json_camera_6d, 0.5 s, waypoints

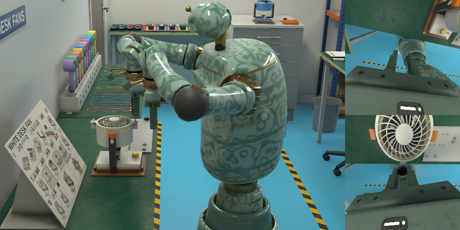R -133 -12 1809, -1 94 34, -25 -33 91, 23. L -60 27 1614, 0 94 34, 1 -34 94, 26. Base. Camera 807, 1 -94 -33
{"right": {"position": [-0.133, -0.012, 1.809], "rotation": [-0.969, 0.077, -0.236, -0.248, -0.328, 0.912], "gripper": 0.023}, "left": {"position": [-0.060, 0.027, 1.614], "rotation": [-1.000, -0.006, 0.006, 0.007, -0.341, 0.940], "gripper": 0.026}, "base": [0.000, 0.000, 0.000]}

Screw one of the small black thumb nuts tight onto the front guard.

{"right": {"position": [-0.134, 0.002, 1.814], "rotation": [-0.969, 0.076, -0.235, -0.247, -0.327, 0.912], "gripper": 0.000}, "left": {"position": [-0.060, 0.026, 1.615], "rotation": [-1.000, -0.006, 0.006, 0.007, -0.341, 0.940], "gripper": 0.026}, "base": [0.000, 0.000, 0.000]}
